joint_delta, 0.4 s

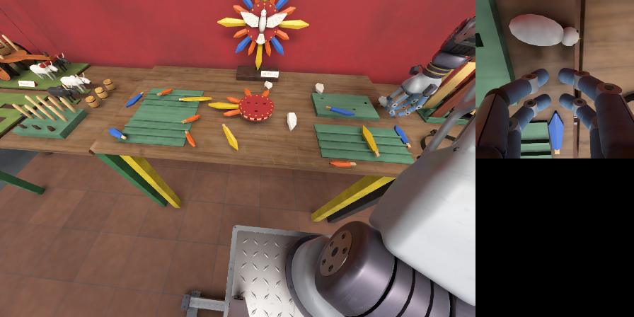R joints 34 51 65 0 63 58, 898 -394 873, 1 0 -100, -4 -100 0, 11, tips 18 -14 146, 18 12 146, -18 13 146, -18 -13 146. Torso joints 339. Base. Camera 306 197 1299, 56 6 -83, 10 -100 0

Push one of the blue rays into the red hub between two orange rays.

R500479478500544500518t500493500i500510500m500509500r500490501 B500500500
